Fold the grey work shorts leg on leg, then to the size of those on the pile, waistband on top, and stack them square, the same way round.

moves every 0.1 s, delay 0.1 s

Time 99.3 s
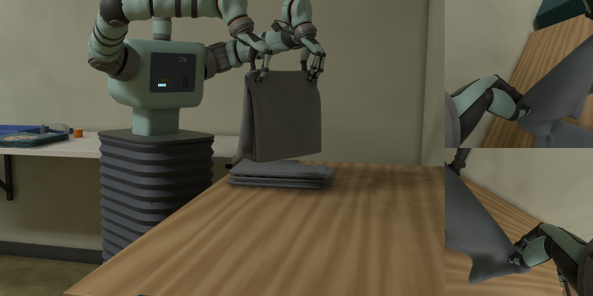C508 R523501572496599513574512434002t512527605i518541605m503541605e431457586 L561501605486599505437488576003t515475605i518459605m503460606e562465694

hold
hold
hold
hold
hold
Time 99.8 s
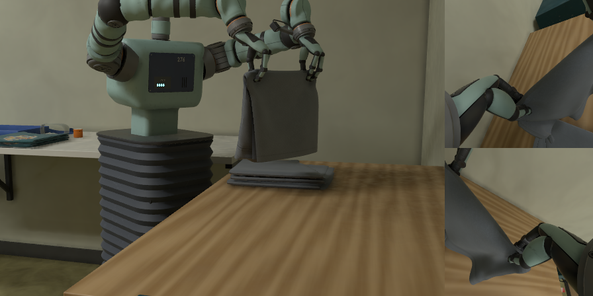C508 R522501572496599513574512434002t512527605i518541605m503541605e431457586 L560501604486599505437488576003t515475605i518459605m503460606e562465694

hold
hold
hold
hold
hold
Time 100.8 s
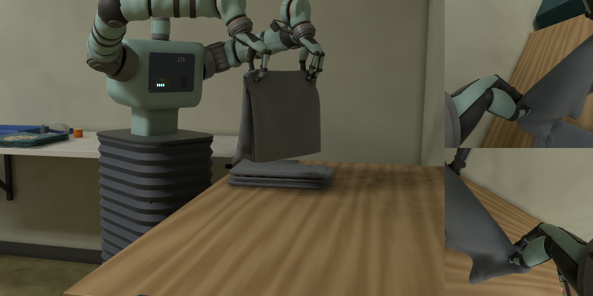C508 R522501572496599513574512434002t512527605i518541605m503541605e431457586 L560501604486599505437488576003t515475605i518459605m503460606e562465694

R499498502e504526492
Re505530493 Le499503498
Re506531495
Re507530497
R499498503e508524499 L499498503
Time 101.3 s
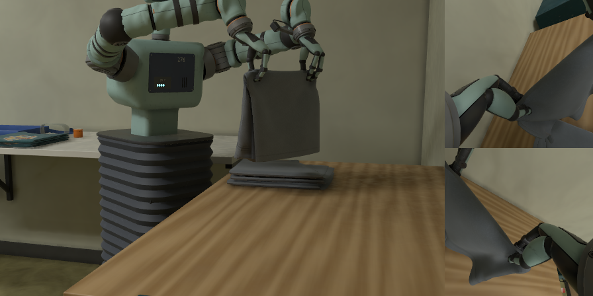C508 R522501572496599513574512434002t512527605i518541605m503541605e433468583 L560501604487599505437488576003t515475605i518459605m503460606e562465694

R499499508500502500500e505513500 L501498506500502500500
R498498515500503501500 L503498510500504500500
R499498522500504501500 L505498514501506500500
R499498527501505501500 L507498517501507501500
R499499530501506501500 L508499519501508501500
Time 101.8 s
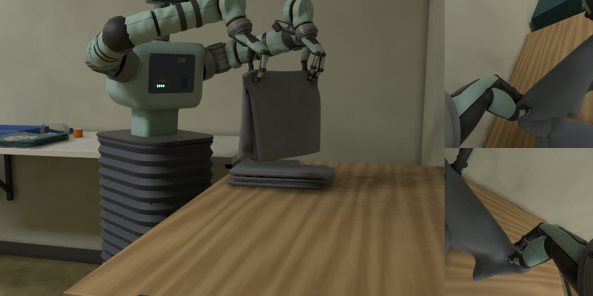C508 R522501579496599514570513430002t512527605i518541605m503541605e434473583 L562501608487599506442487581003t516475605i518459605m503460606e564466697

R499498532501506501500 L508499519501508500500
R499498533501506501500 L507499519501509500500
R499499532501507501500 L507499519502509501500
R499499532501507501500 L506499519502508501500
R499499532501505501500 L505499519501508501500
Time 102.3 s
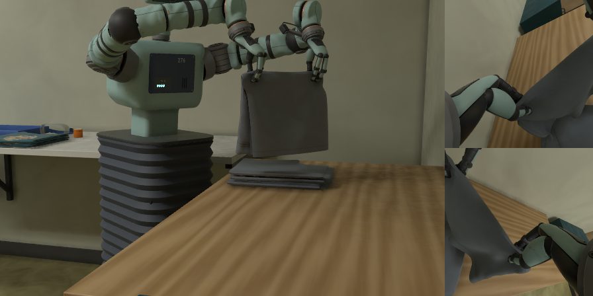C508 R522502597496599516561515422002t512527605i518541605m503541605e438468585 L567502619487599511456485588003t516475605i518459605m503460606e568468707

R499499533502505501500 L505499519501508501500
R499498532502505501500 L505499519502507500500
R499499532502505501500 L505499518502507500500
R499499532502505501500 L505500518502508501500
R500499532501505501500 L504500518502508501500
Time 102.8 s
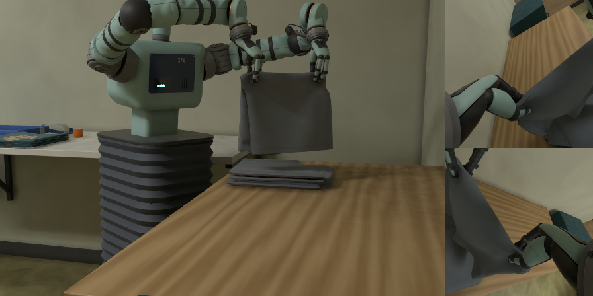C508 R523502616496598519552518416002t512527605i518541605m503541605e446459592 L571502630488598515471482594003t516475605i518459605m503461606e571470718

R500500532501505501500 L504499518502507500500
R500499532502505501500 L504499518502507500500
R500499532502504501500 L503500517502508501500t502459478
R500500531502504501500 L503500517502507500500
R501500531502504500500 L503500517502507500500
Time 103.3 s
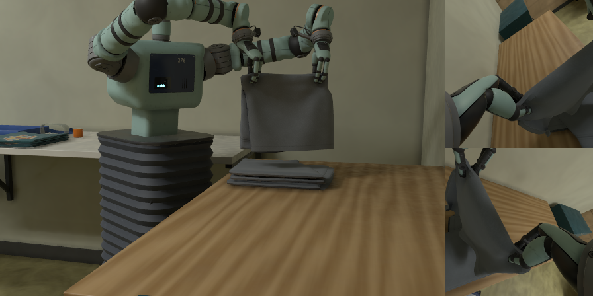C508 R524503632496598522544521413002t512527605i518541605m503541605e453454599 L573503639489598519484479596003t517475605i518459605m503461606e572471724

R501500531502504500500 L503500517502507500500
R501500531502504501500 L503500517502507500500
R501500532502504501500 L502500517502507500500
R501501532502504501500 L502501517502507500500
R502502531502504500500 L502501517502507500500
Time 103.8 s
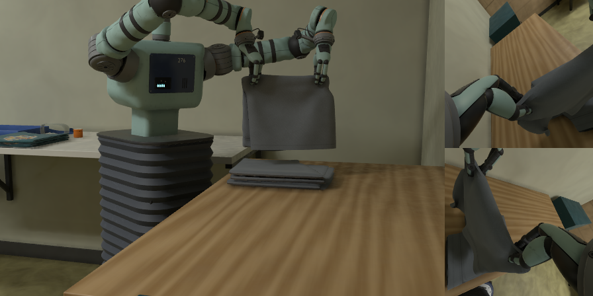C508 R526504650497597525537524410002t512527605i518541605m503541605e461448610 L576504648492597523497476597003t517475605i518459605m503461606e572472731

R502502531501504500500 L502502517502506500500
R502502531501504500500e515500523 L502502517502506500500
R502503530502503500500e515504521 L502503517502506500500
R503503528501503500500e514508519 L501503515502505500500
R502503524501503500500e512508517 L501503513501504500500
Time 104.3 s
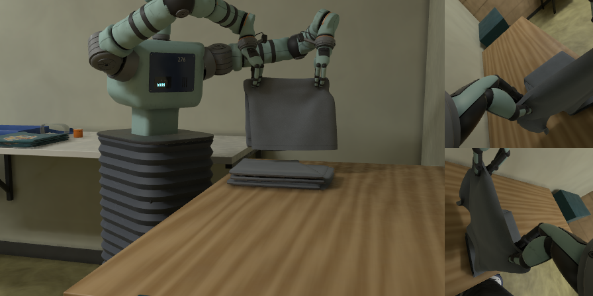C508 R529507668498596527529526408001t512527605i518541605m503541605e470448625 L577507659496596527510473596003t517475605i518459605m503461606e572472739

R501502517501502500500e508507511 L501502510501503500500
R500501511501501500500e507507508 L500501506501502499500
R498500505
L498497500500500500500
hold
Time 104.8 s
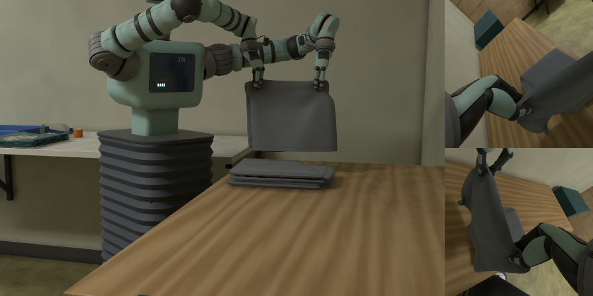C508 R530508674498596528527527408001t512527605i518541605m503541605e473450629 L578508662497596528513473595003t517475605i518459605m503461606e572473742

hold
hold
hold
hold
R498498500 L499498499
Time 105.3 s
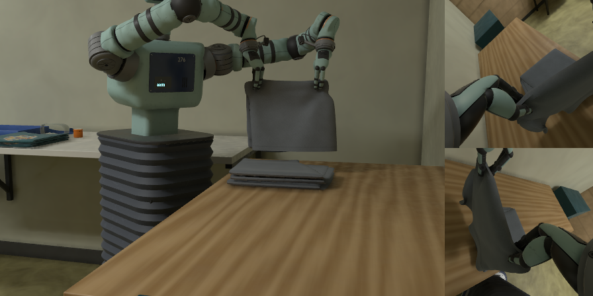C508 R530508674498596528527527408001t512527605i518541605m503541605e473450629 L578508662496596528513473595003t517475605i518459605m503461606e571473742

hold
hold
hold
hold
hold
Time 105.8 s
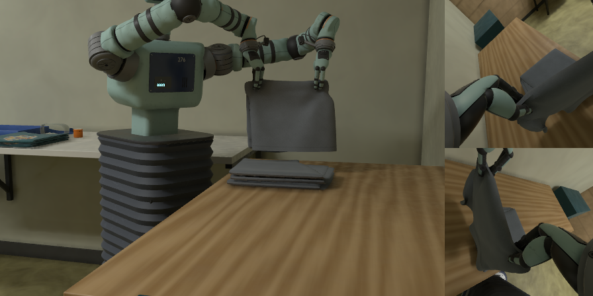C508 R530508674498596528527527408001t512527605i518541605m503541605e473450629 L578508662496596528513473595003t517475605i518459605m503461606e572473742

hold
hold
hold
hold
hold
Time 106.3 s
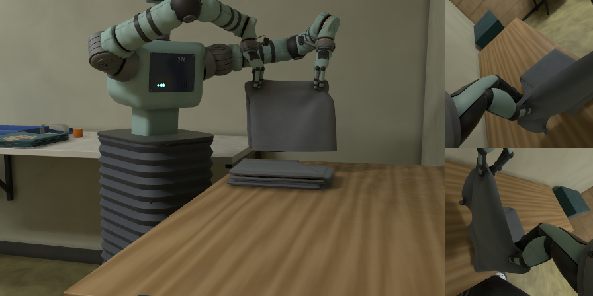C508 R530508674498596528527527408001t512527605i518541605m503541605e473450629 L578508662496596528513473595003t517475605i518459605m503461606e572473742

hold
hold
hold
hold
hold
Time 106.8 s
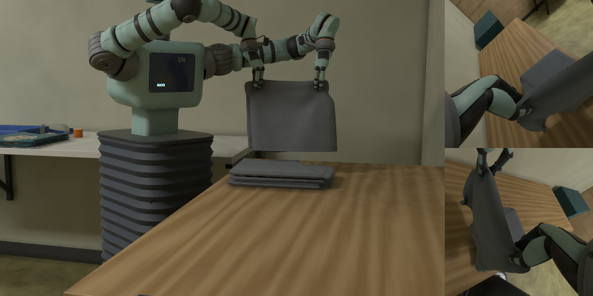C508 R530508674498596528527527408001t512527605i518541605m503541605e473450629 L578508662496596528513473595003t517475605i518459605m503461606e572473742

hold
hold
hold
hold
hold
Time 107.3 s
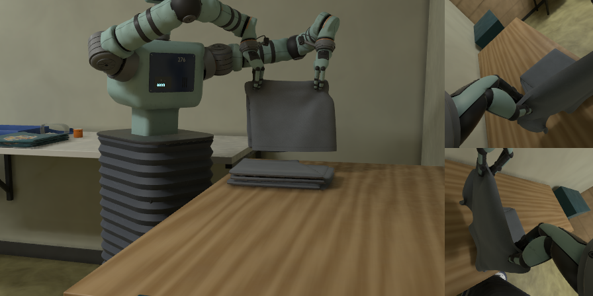C508 R530508674498596528527527408001t512527605i518541605m503541605e473450629 L578508662496596528513473595003t517475605i518459605m503461606e572473742

hold
hold
hold
hold
hold
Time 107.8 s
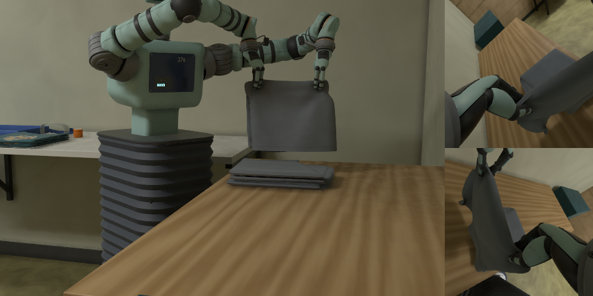C508 R530508674498596528527527408001t512527605i518541605m503541605e473450629 L578508662496596528513473595003t517475605i518459605m503461606e572473742

hold
hold
hold
hold
hold
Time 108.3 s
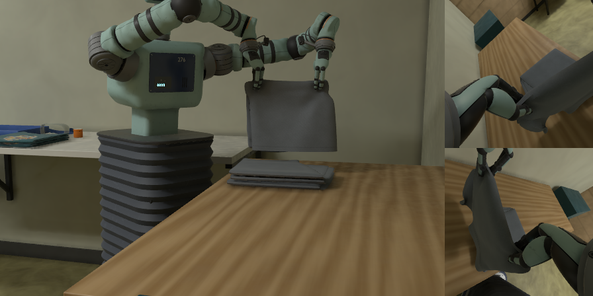C508 R530508674498596528527527408001t512527605i518541605m503541605e473450629 L578508662496596528513473595003t517475605i518459605m503461606e572473742

hold
hold
hold
hold
hold
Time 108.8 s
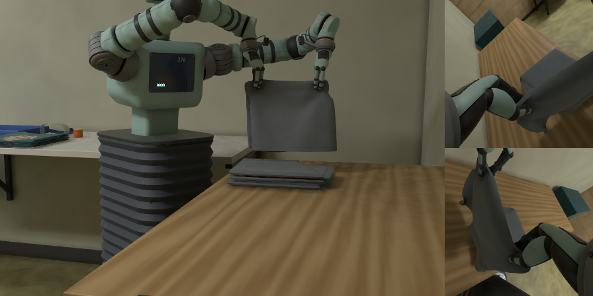C508 R530508674498596528527527408001t512527605i518541605m503541605e473450629 L578508662496596528513473595003t517475605i518459605m503461606e572473742

hold
hold
hold
hold
hold
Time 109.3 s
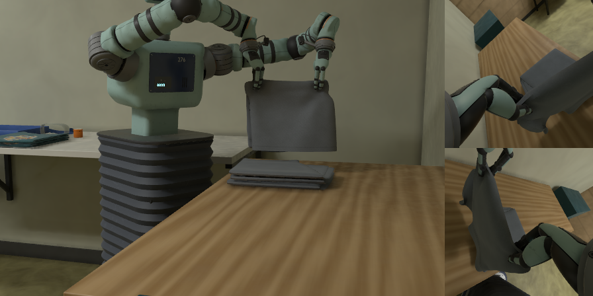C508 R530508674498596528527527408001t512527605i518541605m503541605e473450629 L578508662496596528513473595003t517475605i518459605m503461606e572473742

hold
hold
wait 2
R498502499 L499501498
R497506498500500500500e500500500 L499506497
R497510496500501500500e499497501 L498510495500501500500
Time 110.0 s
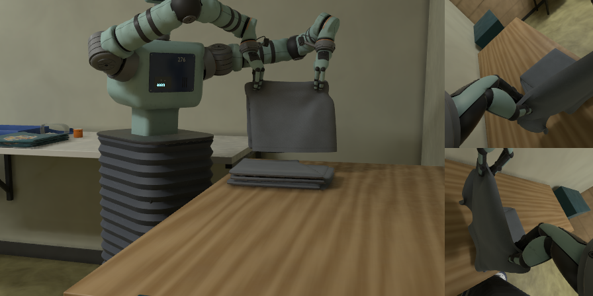C508 R530510673498596528527527408001t512527605i518541605m503541605e473450629 L578509662496596528513473595003t517475605i518459605m503461606e572473742

R497513493e498496500 L498513493
R496514490500502499500e498497498 L497514490499501499500
R495513488499502499500e497496498 L496514488499501499500
R493511485499502500500e495495495 L495512484499501500500
R493510482499502500500e496499492 L494510482499502500500
